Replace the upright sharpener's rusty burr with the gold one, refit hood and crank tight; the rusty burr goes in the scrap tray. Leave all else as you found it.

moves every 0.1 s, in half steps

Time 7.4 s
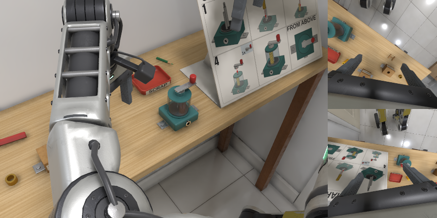C546 R546588402500600500445500416110e614551419 L474613348500600500445500416110e486571278

hold
B505500495
B518500483
B532499470
B538499465
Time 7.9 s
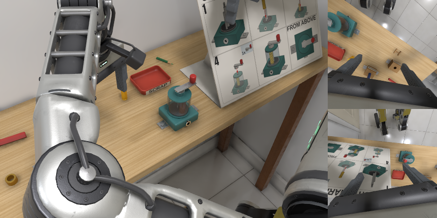C546 R543588410500600500440500420110e613551422 L469613361500600500440500420110e479571287

L500502504 B531499471
L502498499 B515500485
L502496495
hold
hold
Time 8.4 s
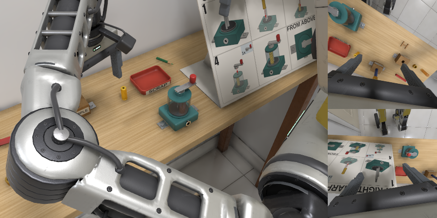C546 R543588415500600500437500422110e612551425 L466613369500600500437500422110e471571298

hold
hold
hold
R485514482500504500480 L493506481500506500476
R467528463500508500500 L482514460500512500500
R451540444500512500500 L471522436500516500500
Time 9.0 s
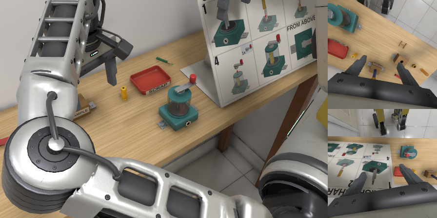C546 R539591411500600500435500424090e609550425 L465615365500600500434500425086e470572294

R440548433500514500500e442480477 L469528424500520500500
R436554428500514500500e433478470 L469530418500524500500
R436554428500514500500e430484467 L467528418500524500500
R439554429498514501500e425490466 L472522432499518498500
R437554430498516501500e424494463 L481516450497514499500
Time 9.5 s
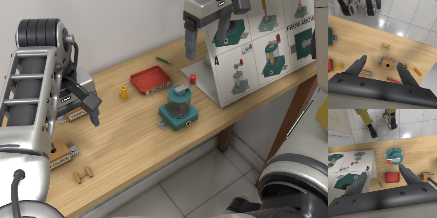C546 R523605392501600500425501433090e590545416 L456622344500600501420501439086e467579274

R437554430501516502500e422498459 L490510474498508501500
R438552432501514502500e423504456
R447542441498512501500e436508460
R460534456498510501500 L500498500
R477518474
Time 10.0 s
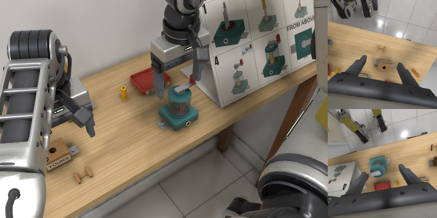C546 R508618376501600500418501443090e572546405 L455623341500600500418500442086e468581271

hold
hold
hold
R501520502
R503540503
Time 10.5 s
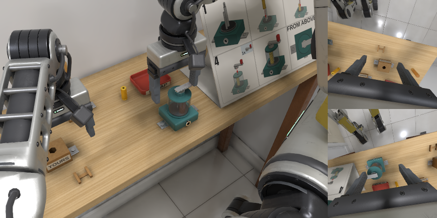C546 R507620374500600500417500444090e570547405 L455623341500600500418500442086e468580271

R505550502
R505546507500502500500
R504528528500510500500e504502509
R497508553500520500500
R474500568501524502500
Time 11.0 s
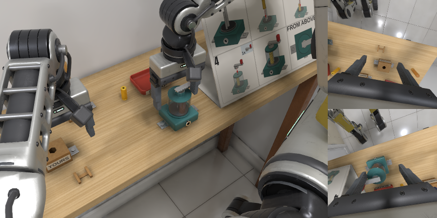C546 R508629380500600500413500450090e570549408 L455623341500600500418500442086e468580271

R448500567500524500500
R427500539500524500500
R422500502503524501500
R439500463503524501500e449512451
R469500437500524500500e467498448
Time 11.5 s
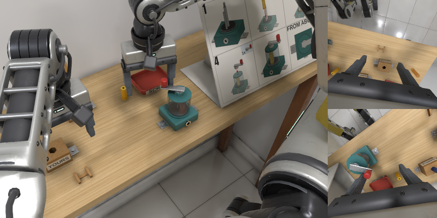C546 R492629386501600500404501471090e559556404 L455623341500600500418500442086e468580271

R510500436501524502500e501480463
R546500452501524502500e530464482
R569498489498524501500e552460506
R574498519497526499500e560464522
R557500555499526498500e552482536
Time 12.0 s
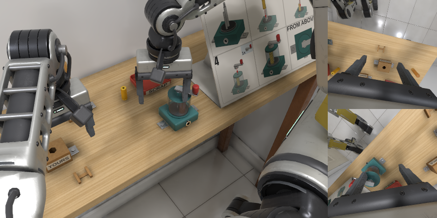C546 R501629378499600500400499490090e566548402 L455623341500600500418500442086e468580271

R522500581500526500500e533508554
R481502584499526498500e499534554
R448500565499524498500e468546534
R431500526502524499500
R429500488503524501500
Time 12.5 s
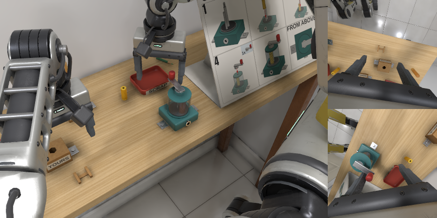C546 R497629396500600500401500517090e565555410 L455623341500600500418500442086e468580271

R454500453500524500500
R488500436500524500500
R529500442501524502500
R560500462501524502500
R574500491498526501500e557458508
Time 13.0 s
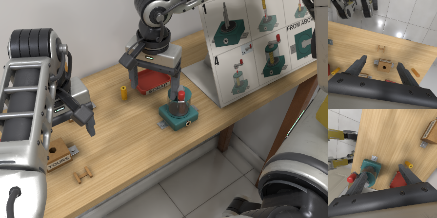C546 R497629384499600500408499538090e563551404 L455623341500600500418500442086e468580271

R575500534499526498500e564472533
R550500571499526498500e551500555
R516500586499524498500e531526563
R475500574499524498500e496540544
R445500551500524500500e465544522
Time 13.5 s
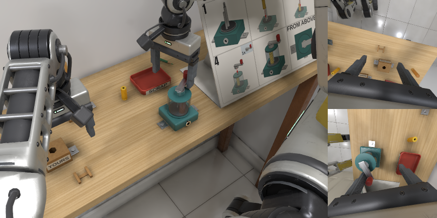C546 R505629399500600499419500559091e572553415 L455623341500600500418500442086e468581271

R432500513502524499500e448534492
R441502473502524499500
R472500442501524502500
R506500431501524502500
R543500443501524502500
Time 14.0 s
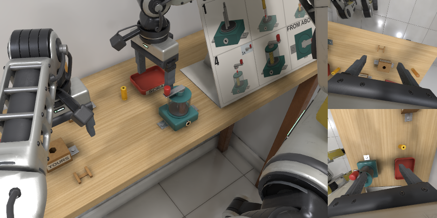C546 R496629393500600501434500575089e564556410 L455623341500600500418500442086e468580271

R565500458498526501500
R577500501500526500500e562462511
R570500533498526501500
R548500542499526498500e547492527
R525500533499522498500e525506527
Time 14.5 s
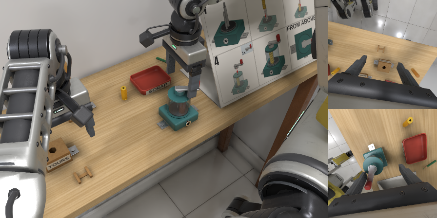C546 R512629393499600500454500589090e577548413 L455623341500600500418500442086e468580271

R504500500499512498500e502506510
R492502469
R485502454502500499500
R485502456
R492500473
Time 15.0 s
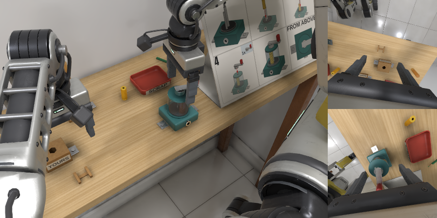C546 R511629387500600500459500591090e574548411 L455623341500600500418500442086e468580271

hold
hold
R500500500
R500500500500500500460
R500502500500500500460
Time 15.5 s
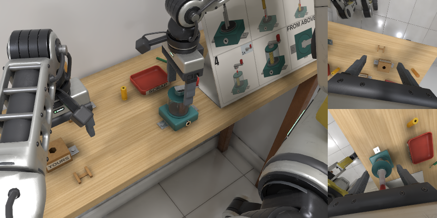C546 R511629386500600500459500591063e573548411 L455623341500600500418500442086e468580271

R500502500500500500460
R500500500500500500460
R500500500500500500462
hold
R497500503500494500500
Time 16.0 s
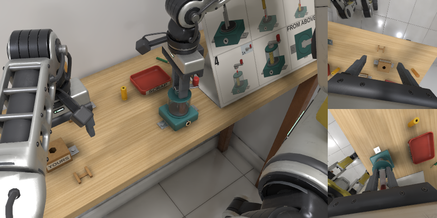C546 R511629386500600500459500591023e573548411 L455623341500600500418500442086e468580271

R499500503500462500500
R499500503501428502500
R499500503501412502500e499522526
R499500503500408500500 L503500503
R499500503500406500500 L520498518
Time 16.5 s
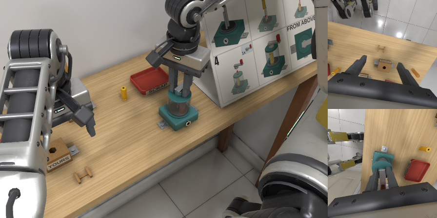C546 R511629386500600500409500542023e573554416 L456623341500600500419500442086e468580271

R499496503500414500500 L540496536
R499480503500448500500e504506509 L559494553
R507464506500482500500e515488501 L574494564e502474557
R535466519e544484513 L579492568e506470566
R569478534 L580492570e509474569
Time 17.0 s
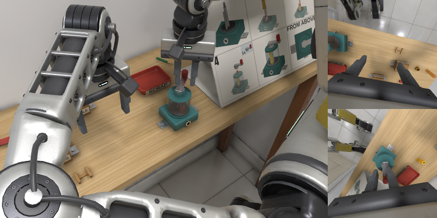C546 R516623389500600500401500511015e577555421 L473621357500600500418500442086e468575284

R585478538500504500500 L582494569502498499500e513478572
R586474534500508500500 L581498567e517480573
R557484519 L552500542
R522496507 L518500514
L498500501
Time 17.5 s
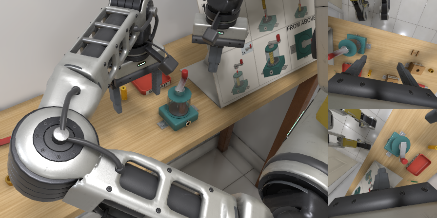C546 R530619395499600500401499515000e594554427 L487621368500600500419500441086e471571298

hold
hold
R481490490500502500540 L483500483
R461482481500502500540 L463500465
R435484469499500498540 L441500447
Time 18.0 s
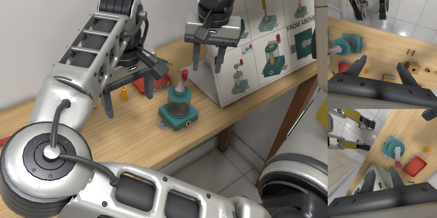C546 R524617392500600500401500516054e590553425 L482620364500600501419501441086e470572294

R423496465500500500520 L434500439
R430526469e428504468 L440502444
R448550477e442512477 L454502458
R472558489 L476500477
R492552497
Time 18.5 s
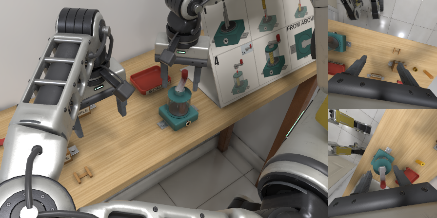C546 R511625386500600500401500516060e573555418 L470621353501600501419501441086e468576281

R502530499 L500498500
R501510502500500500500
hold
R500500500
R500500500500500500460
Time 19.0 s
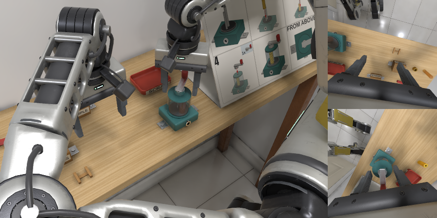C546 R511629386500600500401500516059e572556419 L470620353500600500419500441086e468576281

R500502500500500500460
R500504500500500500460
R500504500500500500477
hold
R500502500
R500500500
R500498500
R500496500
R500492500
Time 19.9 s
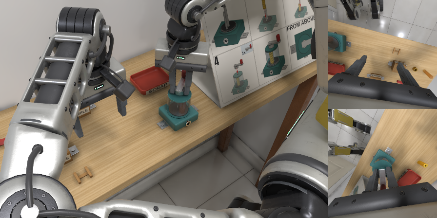C546 R511629386500600500401500516023e572556419 L470621353500600500419500441086e468576281

R500492500
R500492500
R500490500
R500488500
R500490500
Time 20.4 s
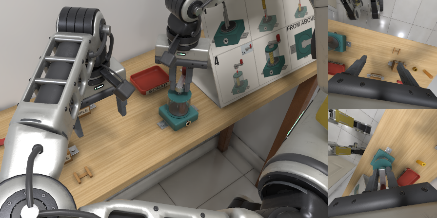C546 R511626386500600500401500516023e573556419 L470620353500600500419500441086e468576281

hold
R500498500
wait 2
R519490510 L522502519e503488520
R542480520500502500500 L547504538e507482540
R569476536500508500500 L570504555e508482561
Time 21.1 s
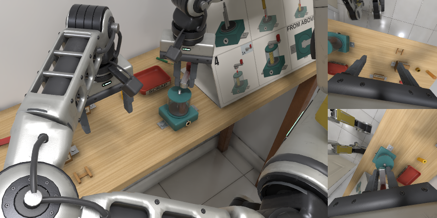C546 R515624388500600500401500516023e578554421 L475621357500600500419500441086e468574285

R587480542500512500500 L581506566e513480574
R594482545500514500500 L587508570500500500500
R595484547499514498500e602504527 L588508569
R594490550499510498500e604514525 L587508570
R595498552e606532526 L586510568
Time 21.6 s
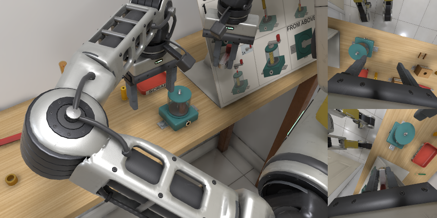C546 R539619400499600499404499527023e605555430 L497623375500600500419500441086e474569307

R595502554e604556531 L577526563
R593500552e599574531 L564544550
R580500547 L535558530
R563500536 L510560509
R535500519 L499540498
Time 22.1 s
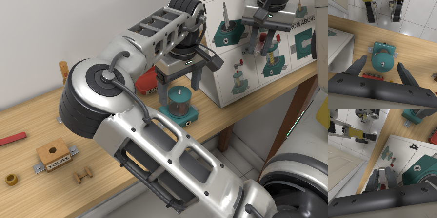C546 R562620413499600499404499527023e630572436 L511635386500600500419500441086e479573322

hold
hold
hold
L500500500500500500460
L500500500500500500460
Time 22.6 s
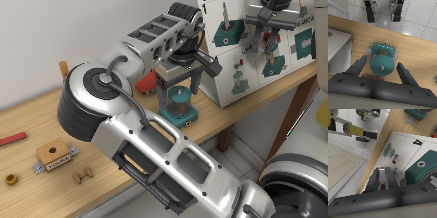C546 R563620414500600500404500527023e631573436 L511637386500600500419500441071e478574322

L500500500500500500460
L500500500500500500490
L500496500500500500490
L500476500500500500490
L500452500
L500428500
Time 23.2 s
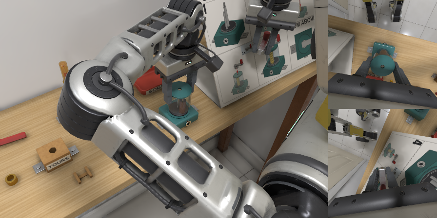C546 R563620414500600500404500527023e631573436 L511631386500600500419500441057e479572321

L494416496e515462488
L474432476
L451464456
L440510448
L440544450
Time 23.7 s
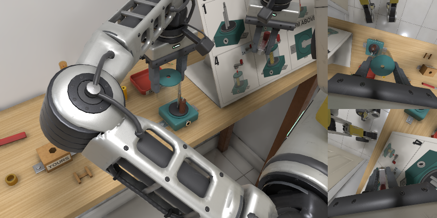C546 R563620414500600500404500527023e631573436 L502619378500600501419500441057e476568311

L444562453
L449568455e471532451
L461574466e478530464
L477576479
L490562491
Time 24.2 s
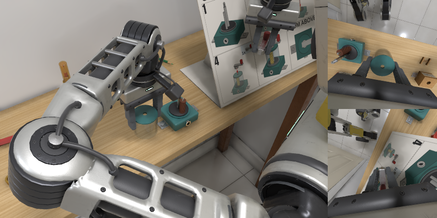C546 R563620414500600500404500527023e631573436 L490638368500600500419500441057e468577299

L497542497
L500520500
hold
L500500500
hold
L500500500500500500519
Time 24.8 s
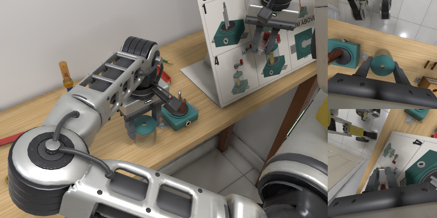C546 R563620414500600500404500527023e631573436 L490644368500600500419500441057e467580299

hold
hold
hold
L500496500
L500472500
L505448502
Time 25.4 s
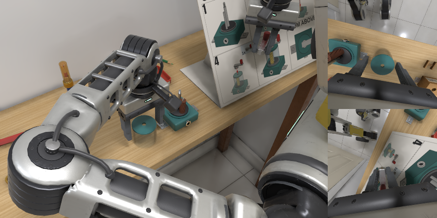C546 R563620414500600500404500527023e631573436 L490642368500600500419500441076e467579299

L530440512
L558444523
L578456537e532462556
L585470549e540466570
L574498553e536486572
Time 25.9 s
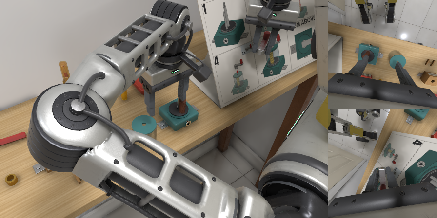C546 R563620414500600500404500527023e631573436 L503629374500600500419500441076e474570310

L556522551e529504566
L531544531
L511554511
L500538500
hold
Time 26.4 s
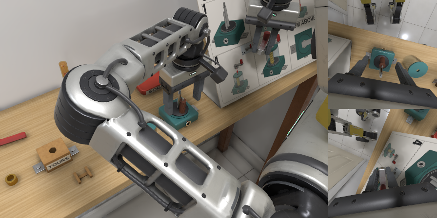C546 R563620414500600500404500527023e631573436 L513638382500600500419500441076e477574321

hold
hold
L500500500500502500460
L500500500500502500460
L500500500500500500460
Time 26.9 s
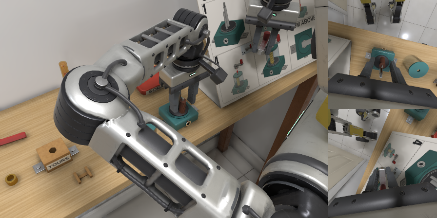C546 R563620414500600500404500527023e631573436 L513638382500600500419500442034e477574320

L500500500500500500460
L500500500500500500466
hold
L500496500
L500476500
L501452502
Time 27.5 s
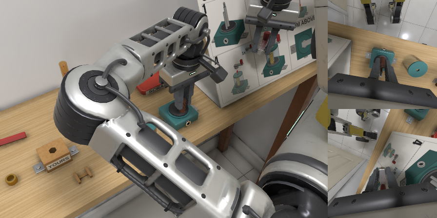C546 R563620414500600500404500527023e631573436 L513636382500600500419500442015e477573320

L510430503
L519424510
L519448538500506500500e532478528
L506484562500514500500e533500547
L476516571500518500500e520522548
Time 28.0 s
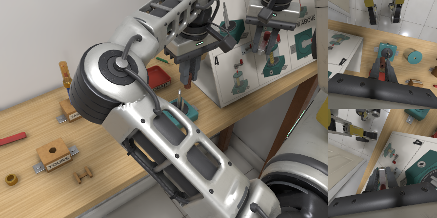C546 R563620414500600500404500527023e631573436 L516622390500600500416499446015e484568325

L450532570500520500500e512536543
L437542565500522500500e508542538
L434548564502522499500
L434550564503522501500
L437548560501522502500
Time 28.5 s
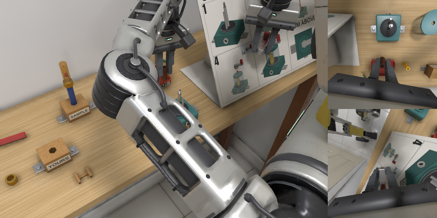C546 R563620414500600500404500527023e631573436 L500633408501600500407500464015e487580337

L446540550501518502500
L459530537501514502500
L476516522
hold
hold
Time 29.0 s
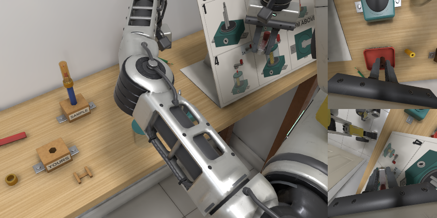C546 R563620414500600500404500527023e631573436 L491640416500600499404500473015e493587344

hold
hold
hold
L500510500
L500522500
L500528500502500499500
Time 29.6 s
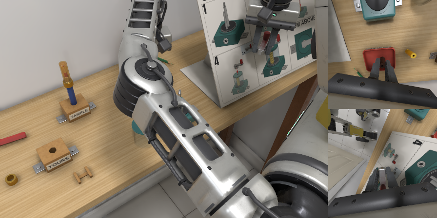C546 R563620414500600500404500527023e631573436 L491642416500600500404500473015e492588344

L499526498
L499516498
L500504500
hold
hold
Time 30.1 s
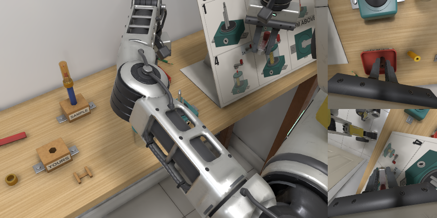C546 R563620414500600500404500527023e631573436 L491645416500600500404500473015e491590344

L500500500500500500535
hold
hold
hold
L500496500
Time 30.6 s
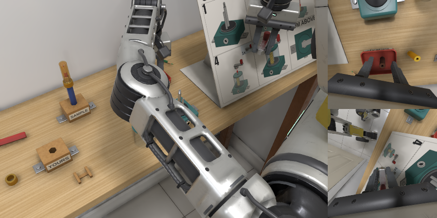C546 R563620414500600500404500527023e631573436 L491645416500600500404500473050e491590344

L500472500
L499448498500498500500
L495454491500486500500
L489476487500472500500
L484490485500464500500
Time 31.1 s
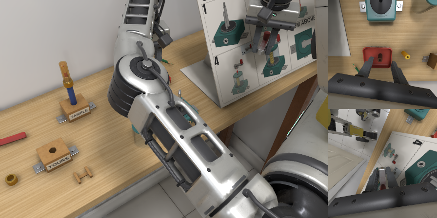C546 R563620414500600500404500527023e631573436 L489637414500600501408500460050e491585342

L485498484499460498500
L485500482499460498500
L483500483500462500500
L483500483500462500500
L485500482500462500500
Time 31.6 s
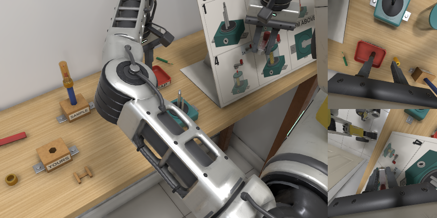C546 R563620414500600500404500527023e631573436 L485637409500600500429500429050e486584338

L485500482498462501500e489488483
L483500483498462501500e492488484
L483500483500462500500
L483502483500462500500
L482504486500460500500
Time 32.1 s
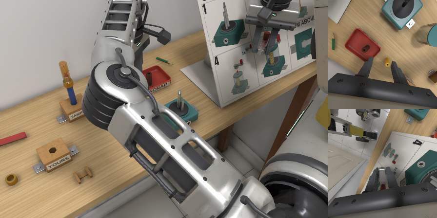C546 R563620414500600500404500527023e631573436 L480637405500600500459500409050e483582333

L482506487500460500500
L483506489500462500500
L484506491500462500500
L485508495500462500500
L486512497500464500500
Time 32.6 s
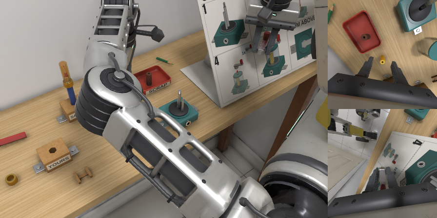C546 R563620414500600500404500527023e631573436 L476639402500600500494500400050e481582331

L487510499500468500500
L491508499500474500500
L496504501500486500500
hold
L500500500
hold
L500502500
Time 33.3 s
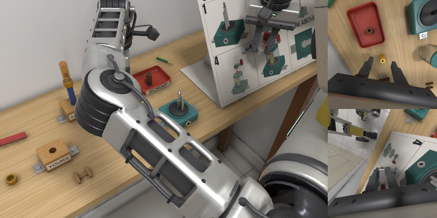C546 R563620414500600500404500527023e631573436 L474640402500600500510500400050e480583331

L500514500
L501528497
L501534497
L499530498
L499518498
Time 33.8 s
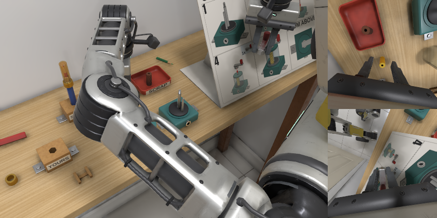C546 R563620414500600500404500527023e631573436 L475647402500600500510500400050e479586330

hold
hold
L501500502
hold
L500500500500500500460
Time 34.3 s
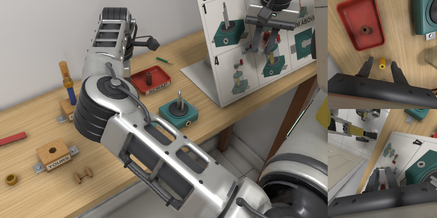C546 R563620414500600500404500527023e631573436 L475647402500600500510500400050e479586330

L500500500500500500460
L500500500500500500460
L500500500500500500486
L502496499
L503476497500502500500
L509456490500508500500
